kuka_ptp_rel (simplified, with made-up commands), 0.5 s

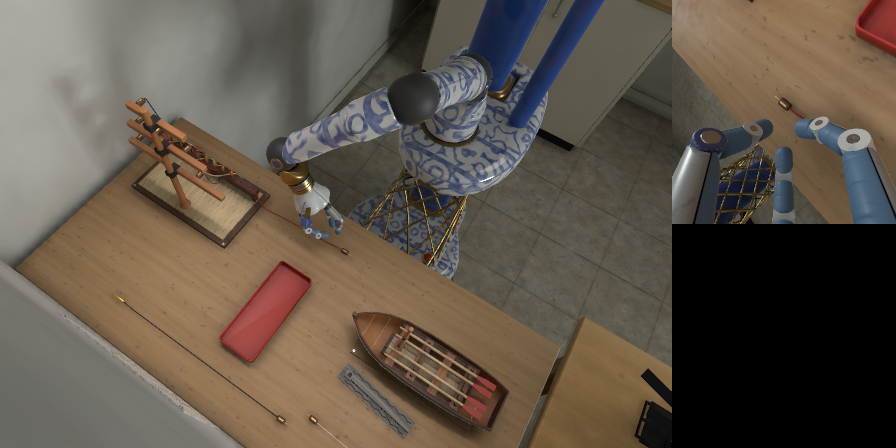R joints 1 56 -42 99 63 78 14, 474 -107 79, 0 56 -83, 4 -83 -56, 25, tips 0 -21 147, 18 10 146, -18 10 146. Torso joints 590. Base. Camera 964 157 1152, -42 -22 -88, -55 84 6

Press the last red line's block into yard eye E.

PTP_REL {A1 -0.33, A2 0.06, A3 0.27, A4 0.29, A5 0.53, A6 -0.08, A7 1.40}
GRIP(25.5)
